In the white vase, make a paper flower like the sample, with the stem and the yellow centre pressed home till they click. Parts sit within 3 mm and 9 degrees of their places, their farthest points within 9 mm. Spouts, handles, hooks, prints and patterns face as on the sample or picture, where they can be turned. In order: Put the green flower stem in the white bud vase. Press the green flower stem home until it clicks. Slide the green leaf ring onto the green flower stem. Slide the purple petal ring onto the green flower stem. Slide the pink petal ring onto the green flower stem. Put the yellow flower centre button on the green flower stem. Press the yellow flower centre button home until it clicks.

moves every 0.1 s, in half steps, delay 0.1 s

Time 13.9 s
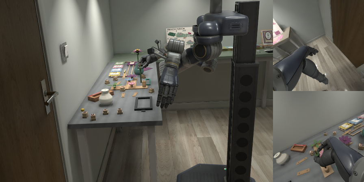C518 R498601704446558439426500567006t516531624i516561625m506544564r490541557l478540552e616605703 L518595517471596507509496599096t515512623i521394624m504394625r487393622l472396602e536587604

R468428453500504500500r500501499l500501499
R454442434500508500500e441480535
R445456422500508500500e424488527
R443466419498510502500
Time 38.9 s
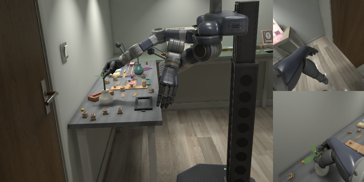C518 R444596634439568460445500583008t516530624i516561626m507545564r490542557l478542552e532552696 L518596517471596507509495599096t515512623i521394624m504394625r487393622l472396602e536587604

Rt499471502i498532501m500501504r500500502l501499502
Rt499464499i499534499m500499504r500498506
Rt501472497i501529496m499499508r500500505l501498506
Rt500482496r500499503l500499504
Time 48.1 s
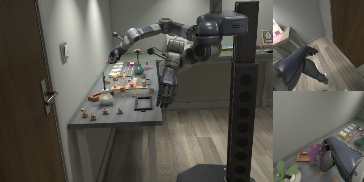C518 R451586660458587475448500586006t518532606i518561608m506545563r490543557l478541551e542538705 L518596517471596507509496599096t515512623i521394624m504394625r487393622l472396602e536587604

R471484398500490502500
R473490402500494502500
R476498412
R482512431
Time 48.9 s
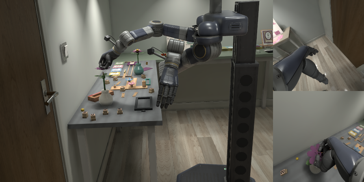C518 R442587632459587473444499583006t518532606i518561608m506545563r490543557l478541551e527539684 L518596517471596507509495599096t515512623i521394624m504394625r487393622l472396602e536587604

hold
hold
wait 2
R502500502
hold
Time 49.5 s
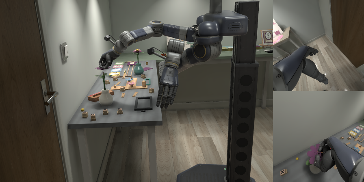C518 R443587632459587473444500583006t518532606i518561608m506545563r490543557l478541551e527539685 L518596517471596507509495599096t515512623i521394624m504394625r487393622l472396602e536587604

hold
hold
R504500500502500498500
R504504500506500495500
R502506500508500495500
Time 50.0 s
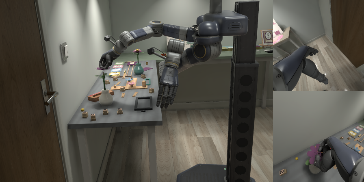C518 R443588632460588474444499583006t518532606i518561608m506545563r490543557l478541551e527539684 L518596517471596507509495599096t515512623i521394624m504394625r487393622l472396602e536587604

R502508498506500497500
R502508500t501502499
R502508502
R502508502
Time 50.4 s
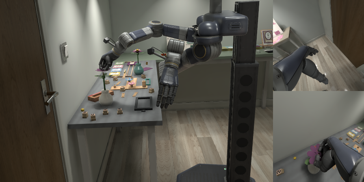C518 R443590632461589477444497583006t519532606i518561608m506545563r490543557l478541551e527540683 L518596517471596507509495599096t515512623i521394624m504394625r487393622l472396602e536587604

R502510500t500503499i501494497
R502510500
R502508498
R502508500
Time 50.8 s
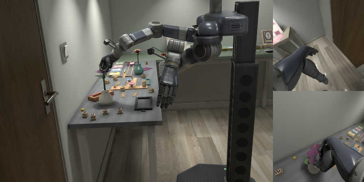C518 R443593632461589477444498583006t519531607i519560608m506545563r490543557l478541551e526541683 L518596517471596507509495599096t515512623i521394624m504394625r487393622l472396602e536587604

R502508500
R504510500
R504510498
R502508498
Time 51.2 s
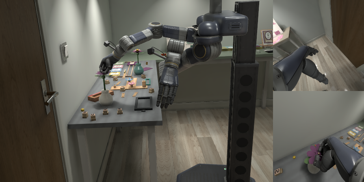C518 R443595633461589477444497583006t519531607i519560608m506545563r490543557l478541551e526542683 L518596517471596507509495599096t515512623i521394624m504394625r487393622l472396602e536587604

R502504498
hold
hold
Rt500504498
Rt500502499i500498499
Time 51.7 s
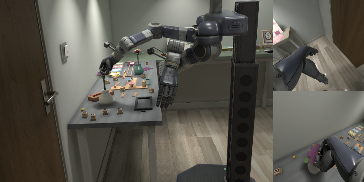C518 R443596632461589477444498583006t519531607i519560608m506545563r490543557l478541551e526542683 L518596517471596507509495599096t515512623i521394624m504394625r487393622l472396602e536587604

Rt500499500i500501500
Rt500498500i500502500
Rt500496501i500503500
Rt500497500i500503500
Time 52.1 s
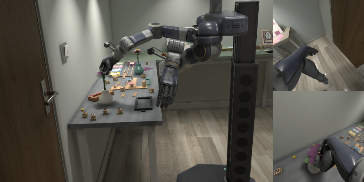C518 R443596632461589477444498583008t519530607i518561608m506545563r490543557l478541551e526542682 L518596517471596507509495599096t515512623i521394624m504394625r487393622l472396602e536587604

Ri499503500m500499503r500499502l500499502
R502500502t499500499m500500506r500499504l500499504
Rm500498507l500499503
R502490502m500500506r500497504l501499505
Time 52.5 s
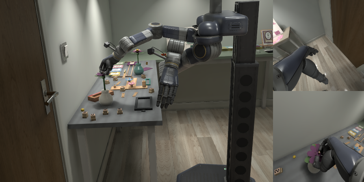C518 R443596632461589477444498583011t519528607i518565608m506544567r490542559l478540554e526542683 L518596517471596507509495599096t515512623i521394624m504394625r487393622l472396602e536587604

R502474500m500500505r500498504
R509462509t499500500l501499504
R518456525500502500500m500500502r500500502l500500502
R532468545500504502500r500500502
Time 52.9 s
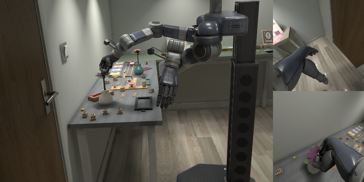C518 R444590634461589477445497583011t518528607i517565608m506543573r490539564l479539559e528538685 L518596517471596507509495599096t515512623i521394624m504394625r487393622l472396602e536587604

R548492568498508502500m500500501e536498565
R555512582498510502500r500501501
R555524584498512502500r500501501
R555530580496514502500
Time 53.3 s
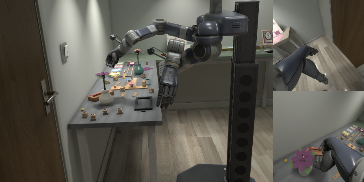C518 R454589650458588479450497587011t517528607i517565608m506543574r490540566l479539559e537538700 L518596517471596507509495599096t515512623i521394624m504394625r487393622l472396602e536587604

R555532578496514504500
R553534580498516504500
R553536578498516502500
R553538576498516502500
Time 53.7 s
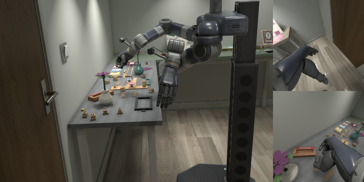C518 R465597668453586482461498592011t517528607i517565608m506543574r490540566l479539559e549540713 L518596517471596507509495599096t515512623i521394624m504394625r487393622l472396602e536587604

R551540578498516504500
R549542576498516504500
R549546574498514504500
R547548574498512502500e563530533
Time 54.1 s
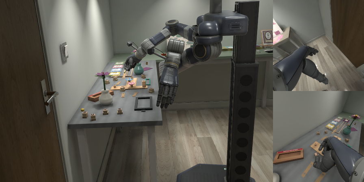C518 R476606685449585486472499596011t517528607i517565608m506543574r490540566l479539559e563545722 L518596517471596507509495599096t515512623i521394624m504394625r487393622l472396602e536587604

R545550574498512502500
R538552569498508502500
R532554564500504500500
R520552550500502500500
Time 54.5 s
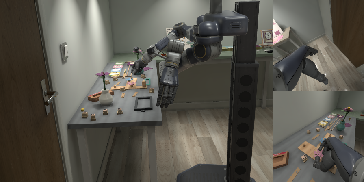C518 R485618702446584488479500598011t517528607i517565608m506543574r490540566l479539559e576551727 L518595517471596507509496599096t515512623i521394624m504394625r487393622l472396602e536587604

R505548530
R497532514
R498512502
hold
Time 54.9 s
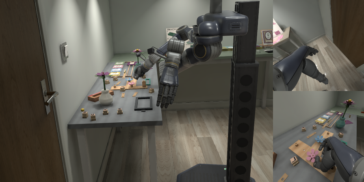C518 R486627708446584488479500598011t517528607i517565608m506543574r490540566l479539559e578555727 L518595517471596507509496599096t515512623i521394624m504394625r487393622l472396602e536587604

hold
hold
hold
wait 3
R487506493
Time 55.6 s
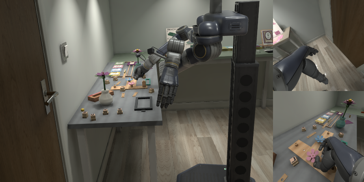C518 R486627708446584489479500598011t517528607i517565608m506543574r490540566l479539559e578555727 L518596517471596507509496599096t515512623i521394624m504394625r487393622l472396602e536587604

R473516490
R473524492
R481526494
R490526495
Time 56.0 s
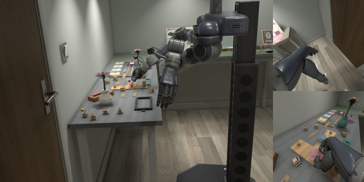C518 R481631707446584488479500598011t517528607i517565608m506543574r490540566l479539559e572559725 L518596517471596507509496599096t515512623i521394624m504394625r487393622l472396602e536587604

R496524496
R500518496
R500512498
R502506500
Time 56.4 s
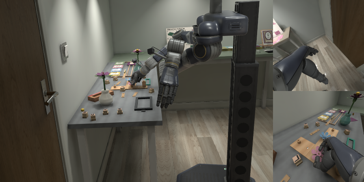C518 R480636706446584489479500598011t517528607i518565608m506543574r490540566l479539559e571562725 L518595517471596507509496599096t515512623i521394624m504394625r487393622l472396602e536587604

R502502498
R502502498
hold
Rt500504500i500496500
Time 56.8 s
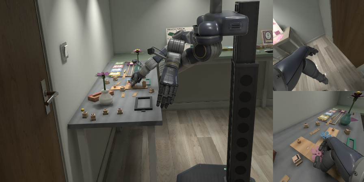C518 R480637706446584489479500598011t517528606i518565608m506543574r490540566l479539559e571562725 L518596517471596507509496599096t515512623i521394624m504394625r487393622l472396602e536587604

R504500498t500505500i500495500
R504500500
Rt500503500i501495500
Rt500499500i500499500
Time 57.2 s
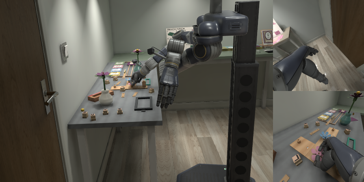C518 R480637706446584489479500598005t518532607i518561608m506543574r490540566l479539559e571562725 L518596517471596507509496599096t515512623i521394624m504394625r487393622l472396602e536587604

Rt500502498i501496498m500500498r500500498l500500499
R502500498t500506496i501493496m500500497r500500497l501500497
R502496498t500508496i501492496m500500497
R502480498t500509496i501490496m500500497r500500497l501501497
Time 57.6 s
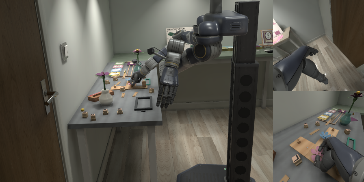C518 R480637706446584489479500598005t518532606i518561608m506543572r490540564l479539558e571562725 L518596517471596507509496599096t515512623i521394624m504394625r487393622l472396602e536587604

R502460498t500506497i501493497m500500497r500500497
R504440500500502500500t500504498i501495498m500500497l500500498
R508424503m500500497r500500497l500500498
R513410513500506500500m500500497l500500498
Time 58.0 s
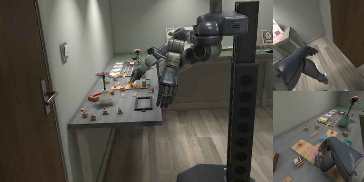C518 R480627707446584489480500598005t518532607i518561608m506544568r490540561l479540555e573554726 L518595517471596507509496599096t515512623i521394624m504394625r487393622l472396602e536587604

R518402521500512500500m500500497r500501497l500501498
R524400524500514500500m500500497l500501498
R526402528500516500500t500505497i501494497m500501498
R529406532500514500500t500507497i501493496m500501498r499501499l500501499e536454499
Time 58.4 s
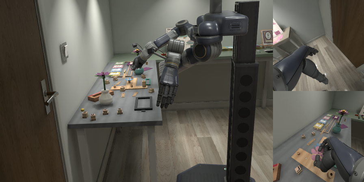C518 R485605712446584494489500599005t518532607i518561608m506544565r490541558l479541552e580540727 L518596517471596507509496599096t515512623i521394624m504394625r487393622l472396602e536587604

R527412532500512500500t500508496i501492496r499501499l500501499e543482504
R524424526i502491495e536494503
R520442518500502500500t500510495i502490495r500501499e532496503
R511466511t500508496i501492496e518502502
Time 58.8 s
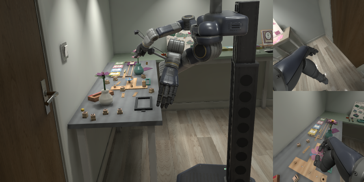C518 R490587719445584497496501600006t518532607i518560608m506545563r490542557l478542551e589536727 L518595517471596507509496599096t515512623i521394624m504394625r487393622l472396602e536587604

Rt500507496i501493496r500501499
hold
hold
hold
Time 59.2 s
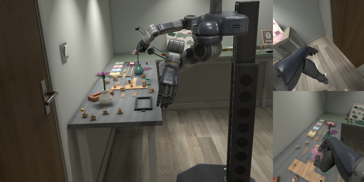C518 R491585720445584497496501600006t518532607i518560608m506545563r490543556l478542551e590537728 L518596517471596507509496599096t515512623i521394624m504394625r487393622l472396602e536587604

hold
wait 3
Re498510502
Re499532506
Re495548506
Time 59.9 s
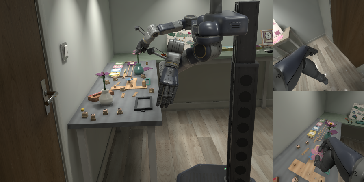C518 R491585720445584498496500600006t518532607i518560608m506545563r490543556l478542551e589540728 L518595517471596507509496599096t515512623i521394624m504394625r487393622l472396602e536587604

R502500498e496536504
Re494520501
hold
hold
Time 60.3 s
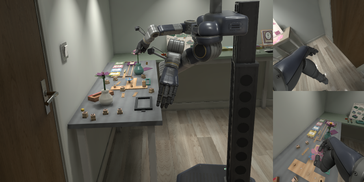C518 R491585720445584498496500600006t518532607i518560608m506545563r490543556l478542551e589545729 L518595517471596507509496599096t515512623i521394624m504394625r487393622l472396602e536587604

hold
B500501503
B500501512
B500500525
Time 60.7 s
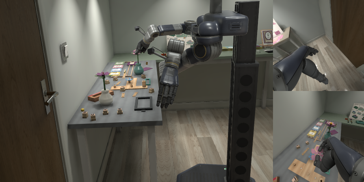C518 R490585719445584497496501600006t518532607i518560608m506545563r490543556l478542551e587545728 L519595517471596507508496600096t515512623i521394624m504394625r487393622l472396602e536587603

B500499538
B500500549
B500500559
B500500566
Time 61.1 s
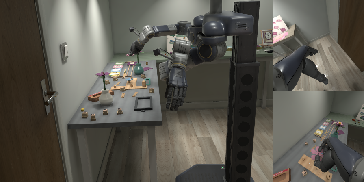C518 R475585703446584490483501598006t518532607i518560608m506545563r490543556l478542551e568545724 L530595506471596503496496600096t515512623i521394624m504394625r487393622l472396602e536587593

B500500570
B500500572
B500500572
B500500570
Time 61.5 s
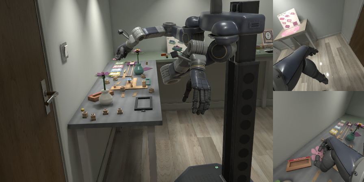C518 R456585672450584479462500592006t518532607i518560608m506545563r490543556l478542551e542545713 L552596492471596496474496596096t515512623i521394624m504394625r487393622l472396602e539587578

B500500565
B500500558
B500500548
R504498500 B500500537
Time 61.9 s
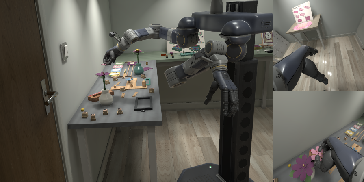C518 R444585642455584469445500583006t518532607i518560608m506545563r490543556l478542551e522545700 L573596484472596491456495590096t515512623i521394624m504394625r487393622l472396602e544587566

B500500525
B500500512
hold
hold
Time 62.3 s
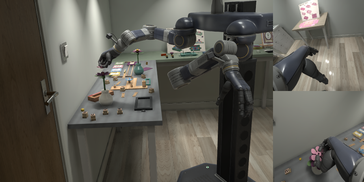C518 R442585631457584467439500580006t518532607i518560608m506545563r490543556l478542551e517545696 L581596482472596489450495587096t515512623i521394624m504394625r487393622l472396602e546587563

R502500500 B500500500
R504504500
R504508500
R504508502
